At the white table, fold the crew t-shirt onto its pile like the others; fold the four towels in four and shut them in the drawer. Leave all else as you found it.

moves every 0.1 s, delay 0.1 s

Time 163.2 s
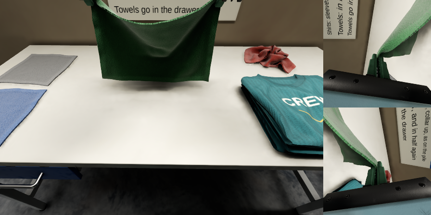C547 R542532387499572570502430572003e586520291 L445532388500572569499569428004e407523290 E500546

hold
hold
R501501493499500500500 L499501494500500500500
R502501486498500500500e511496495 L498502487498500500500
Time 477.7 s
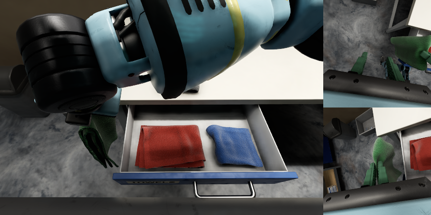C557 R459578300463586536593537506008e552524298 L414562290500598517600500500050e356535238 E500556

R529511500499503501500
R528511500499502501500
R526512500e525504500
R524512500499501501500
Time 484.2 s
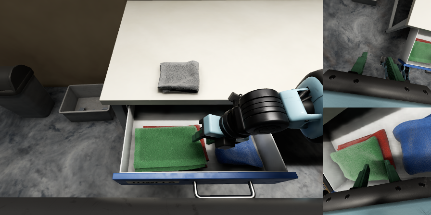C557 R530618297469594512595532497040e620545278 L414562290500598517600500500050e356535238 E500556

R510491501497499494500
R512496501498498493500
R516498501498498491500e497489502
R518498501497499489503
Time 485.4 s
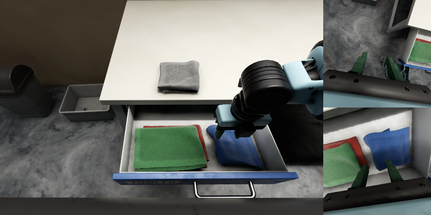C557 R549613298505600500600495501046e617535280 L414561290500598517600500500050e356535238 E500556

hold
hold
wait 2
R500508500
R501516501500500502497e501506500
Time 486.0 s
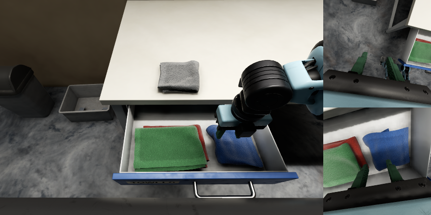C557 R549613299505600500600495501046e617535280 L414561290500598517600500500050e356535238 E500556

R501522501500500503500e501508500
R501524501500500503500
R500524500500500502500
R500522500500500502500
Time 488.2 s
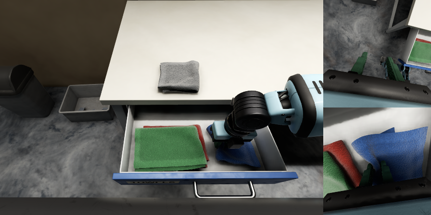C557 R551635299500600500600500501021e617546280 L414562290500598517600500500050e356535238 E500556

R503502500
R503502499500500500493
R504502499
R504502499500500500493
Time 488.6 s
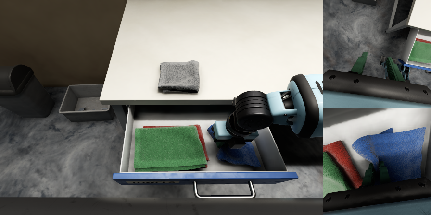C557 R552635299500600500600500501013e618546280 L414562290500598517600500500050e356535238 E500556

R504502500500500500493
R504502500500500500495
R504502500500500499495
R504502500500500499495e500498500
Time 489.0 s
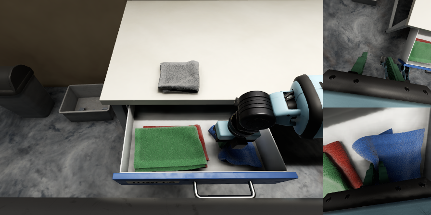C557 R553635299500600500600500501010e619546279 L414562290500598517600500500050e356535238 E500556

Re500498500
hold
hold
hold
R504495499
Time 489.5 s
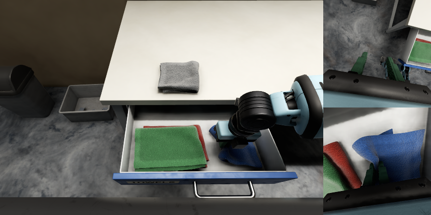C557 R554635299500600500600500500010e619546279 L414562290500598517600500500050e356535238 E500556

R507487500500500499500
R508480500500500498500
R509475500500499497500
R511472500500499497500e506483492
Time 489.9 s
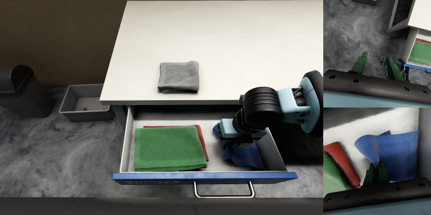C557 R556630299501600500600499500009e621543276 L414562290500598517600500500050e356535238 E500556

R512470500499500497500e507481491
R513470500499500497500
R513470501500500497500
R513470501500500497500
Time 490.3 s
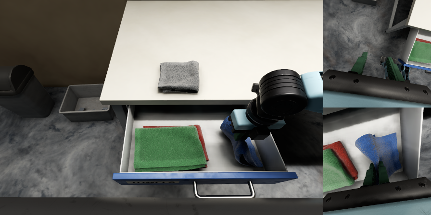C557 R561617299505600500600495501009e625536272 L414562290500598517600500500050e356535238 E500556

R514469500500500497500
R515468500500500497500
R516467500500500497500e506485486
R517468501500500497500
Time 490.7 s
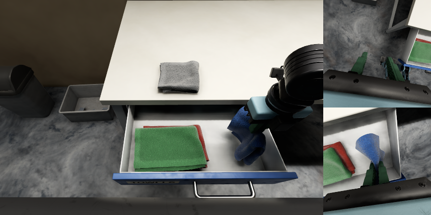C557 R567604299508600501600492501009e629532265 L414562290500598517600500500050e356535238 E500556

R518470501499500496500
R519474501
R521479501500500497500
R524484501500500496500e511507485
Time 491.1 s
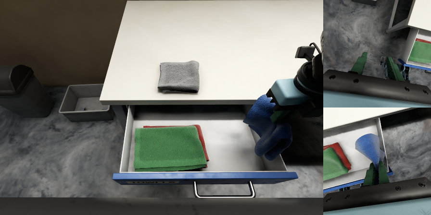C557 R575590299512599500599488501009e633527259 L414562290500598517600500500050e356535238 E500556

R528487501500500496500
R531490501500500496500
R532490501500500496500
R528492501500500496500
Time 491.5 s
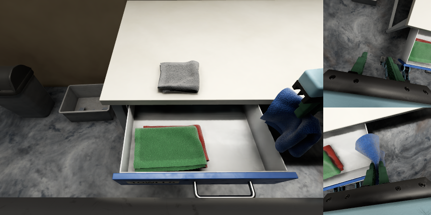C557 R587584300516599500599484501009e637530251 L414562290500598517600500500050e356535238 E500556

R522497500500500496500
R515507500500500496500
R510517500500500496500
R506527500500500496500
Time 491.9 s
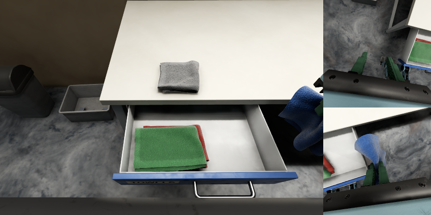C557 R597584300521598500598479501009e640533246 L414562290500598517600500500050e356535238 E500556

R505533500500500497500e500506502
R504532500500499497500
R502525500
R501515500501500499500
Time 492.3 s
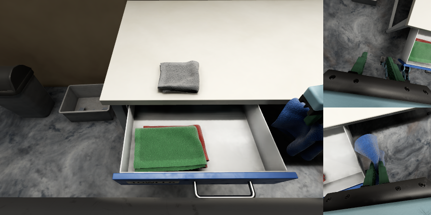C557 R599596300525597500597475501009e640536247 L414562290500598517600500500050e356535238 E500556

hold
hold
hold
hold
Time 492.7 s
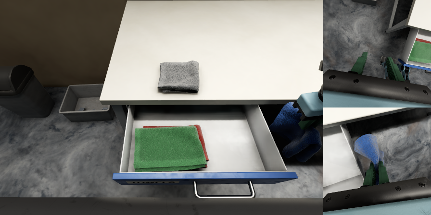C557 R599600300526597501597474501009e640537247 L414562290500598517600500500050e356535238 E500556

hold
hold
hold
hold
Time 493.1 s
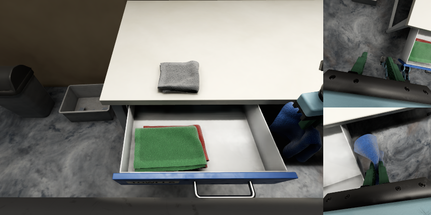C557 R599600300526597501597474501009e640537247 L414562290500598517600500500050e356535238 E500556

hold
hold
hold
hold
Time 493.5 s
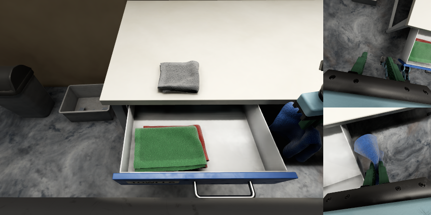C557 R599600300526597501597474501009e640537247 L414562290500598517600500500050e356535238 E500556

R497503500500500497500
R493506500500500496500
R490509500500500494500
R488510500500500494500
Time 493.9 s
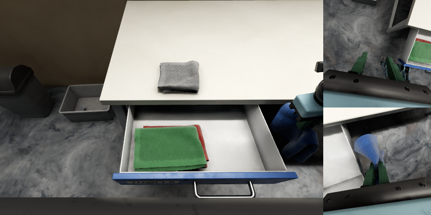C557 R598602300528596501596472501009e639537250 L414562290500598517600500500050e356535238 E500556

R487510500500500494500
R486509500500500494500
R484507499500500494500e486495524
R482505499500500494500e484493525
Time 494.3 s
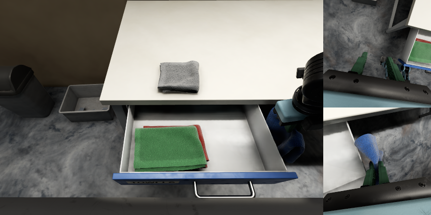C557 R592606300537593501593463500009e634536259 L414562290500598517600500500050e356535238 E500556

R479504500500499495500
R478504500499500496500
R478504500500500496500
R479505500500500497500
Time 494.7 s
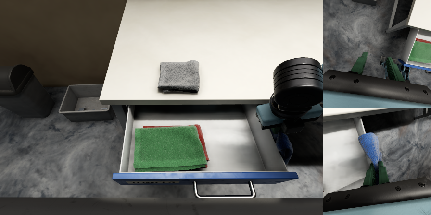C557 R584607300543590500590457501009e626534270 L414561290500598517600500500050e356535238 E500556

R480505500500500498500
R481505500
R482505499500500499500
R483505499
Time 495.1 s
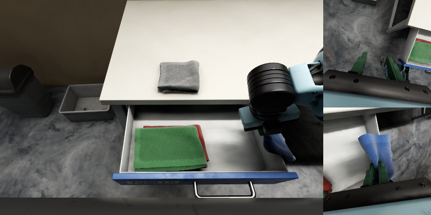C557 R575610300546589500589454501009e618535278 L414561290500598517600500500050e356535238 E500556

R483505500500500499500e483500514
R484506500e483499513
R485506500
R486507500
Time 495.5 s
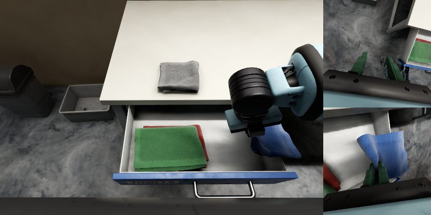C557 R567612300547588501588453501009e611536284 L414562290500598517600500500050e356535238 E500556

R486507500500500501500
R487507500
R487508500500500502500
R487509500500500502500
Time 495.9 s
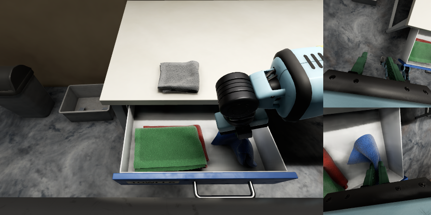C557 R561615300546589500589454500009e606538288 L414562290500598517600500500050e356535238 E500556

R487511500500500503500
R488514499500500504500
R488516499500500505500
R489517500500500505500
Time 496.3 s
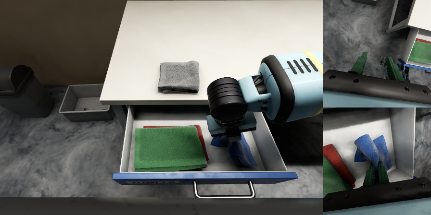C557 R556620300542591500591458500009e603542290 L414562290500598517600500500050e356535238 E500556

R490515500500499505500
R493511500500499504500
R496506500500500503500
hold
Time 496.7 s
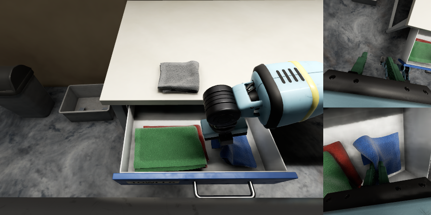C557 R552627300536593500593464501009e602546291 L414562290500598517600500500050e356535238 E500556

hold
hold
R501499500
R503493500499500501500
R505487501498500502500e509489495
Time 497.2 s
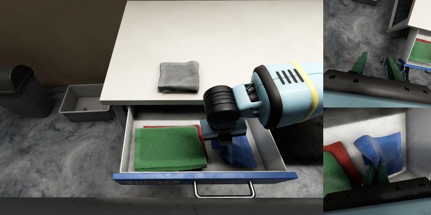C557 R551627300535594500594465501009e603546290 L414562290500598517600500500050e356535238 E500556

R507481501498501504500
R510477501497501504500
R511475501496501504500
R512473502496501504500
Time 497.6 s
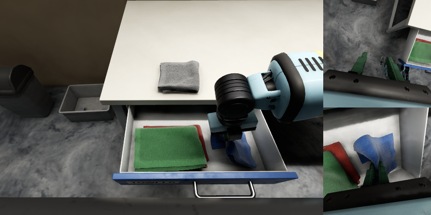C557 R555619300530595497595470501009e608541287 L414562290500598517600500500050e356535238 E500556

R513472502496501504500
R513473502495500504500
R514472502494500503500e514486486 Le500500500
R515470503494501503500
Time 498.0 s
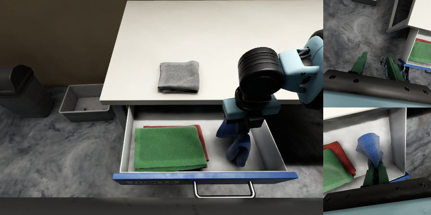C557 R560608301525596491597475502009e616537281 L414562290500598517600500500050e356535238 E500556

R516469503493501503500
R518469504492501502500
R519469505491501502500
R520471505491501502500
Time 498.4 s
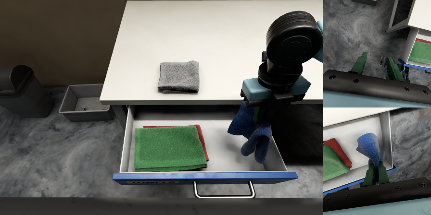C557 R567594302521596480598479503009e621532275 L414562290500598517600500500050e356535238 E500556

R520476504491501502500
R521481504491501502500
R523486503491501501500e504495494
R525490504491501501500e503492494
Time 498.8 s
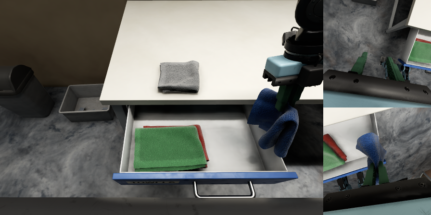C557 R576583304517593467598483504009e624530272 L414562290500598517600500500050e356535238 E500556

R527492504492501501500e503493494
R528493504492501501500e503496495
R527494504492501501500e501495497
R526495503493501501500e500494498
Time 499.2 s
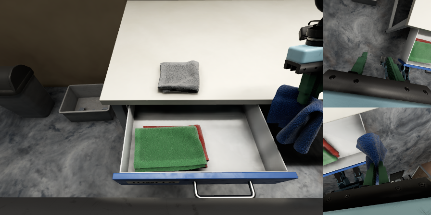C557 R588579305515588455599485504009e625527269 L414562290500598517600500500050e356535238 E500556

R522496503494500501500e501496497
R517499502e501498498
R513507501498500500500e502502498
R510515500
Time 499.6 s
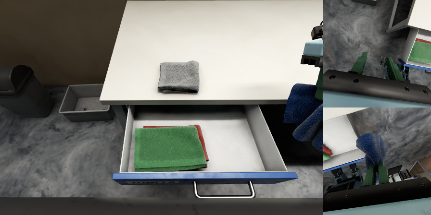C557 R597578306514584448599487505009e626525268 L414562290500598517600500500050e356535238 E500556

R507525500
R506531500
R504529500
R503523500
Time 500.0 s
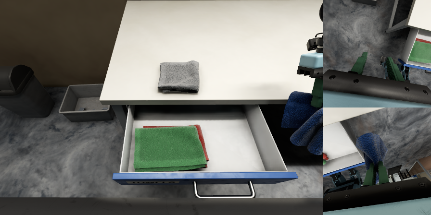C557 R601588306514584447599486505009e627529268 L414562290500598517600500500050e356535238 E500556

R502513500
hold
hold
hold
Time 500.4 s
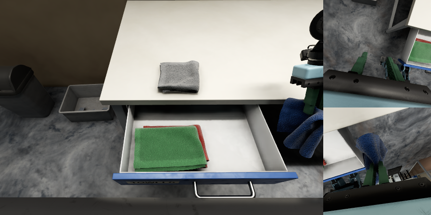C557 R602594306514584447599486504009e627532268 L414562290500598517600500500050e356535238 E500556

hold
hold
hold
hold
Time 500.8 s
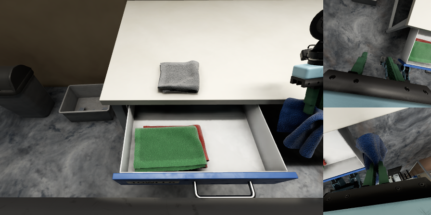C557 R602594306514584447599486504009e627532268 L414562290500598517600500500050e356535238 E500556

R499500500500500501500
hold
R500500500
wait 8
R497505500500499499500
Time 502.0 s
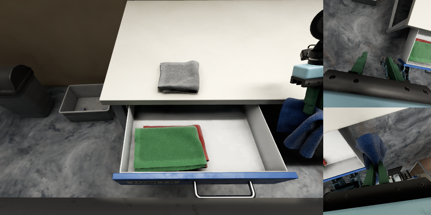C557 R602594306514584447599487504009e627532268 L414562290500598517600500500050e356535238 E500556

R493512499500499497500
R490517498500498495500
R488518498501498494500
R487517499501498494500e490499511
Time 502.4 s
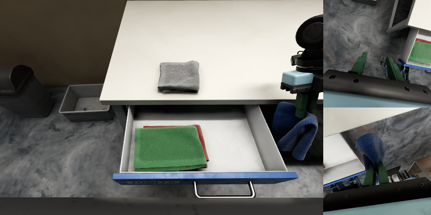C557 R599599306520583448598481506009e626533270 L414562290500598517600500500050e356535238 E500556

R486516498501498494500e488499513
R483511499502498493500e488501513
R480508498502497493500e488503513
R477506498502497494500e485500514
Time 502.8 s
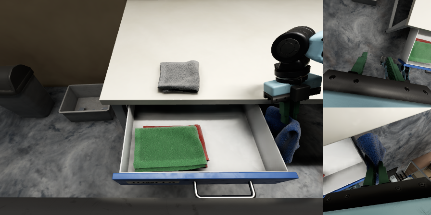C557 R592605305529582451595471508009e621534276 L414561290500598517600500500050e356535238 E500556

R476506497502498494500e483498515
R476505497503498494500
R477504497504498495500
R479505497505498496500
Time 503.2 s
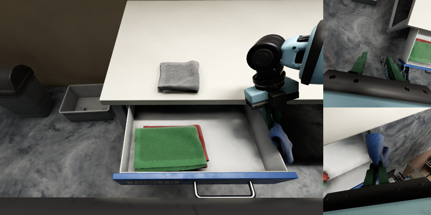C557 R581608304538581455592463510009e614534282 L414562290500598517600500500050e356535238 E500556

R480506496506498496500
R481506496507498497500
R482506496509497498500
R482506495509497498500
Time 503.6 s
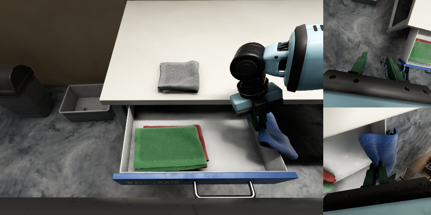C557 R573610303543583464590457509009e609534286 L414562290500598517600500500050e356535238 E500556

R484506496509498499500
R484507497508498500500
R485507496508498500500
R486507496508499500500e492498505
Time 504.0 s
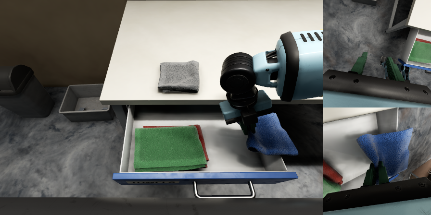C557 R566613301545586477589456507009e606534288 L414562290500598517600500500050e356535238 E500556

R487507497508499500500e491498505
R487507498507498501500e492499504
R487509498506498501500
R488511498506499502500
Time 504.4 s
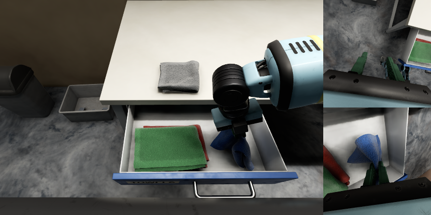C557 R560616300544589488590456504009e602534290 L414562290500598517600500500050e356535238 E500556

R488514498506499503500
R488515499506499505500
R488516499505500506500
R491514499504500505500
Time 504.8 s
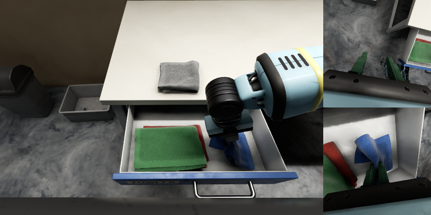C557 R554623299539592497592461502009e600537291 L414562290500598517600500500050e356535238 E500556

R493511499503500504500
R496506500502500503500
hold
R500500500
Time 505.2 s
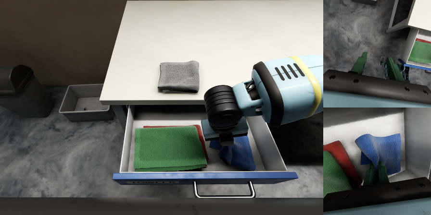C557 R552626299535594500594465501009e600540292 L414562290500598517600500500050e356535238 E500556

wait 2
R501494500499500502500
R502487501499500504500
R503480501498501506500
R504477501497501507500
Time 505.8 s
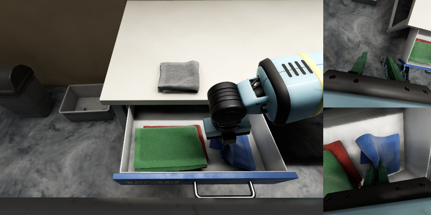C557 R552624299532595499595468501009e603538290 L414562290500598517600500500050e356535238 E500556

R504474501497501508500e521486485
R503473501497501509500e520486483
R502473501496501509500e518489484
R501476501496500508500e515491486
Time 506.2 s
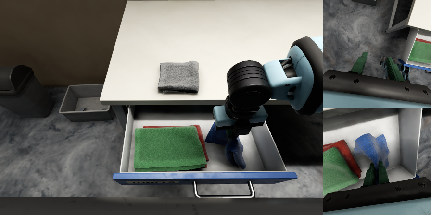C557 R554613300521598495598479501009e611533284 L414562290500598517600500500050e356536238 E500556

R498476502496501507500e512493489
R494477502495501507500e507495493
R489476502494501507500
R483477501494501507500
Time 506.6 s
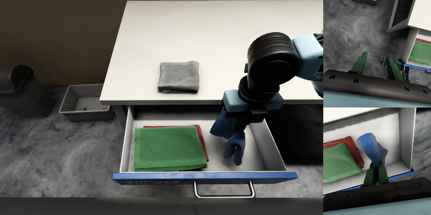C557 R553602300510599488599490501009e616530279 L414562290500598517600500500050e356535238 E500556

R479478501494501507500
R476481501494500507500
R475486501495500508500
R474491501496501508500
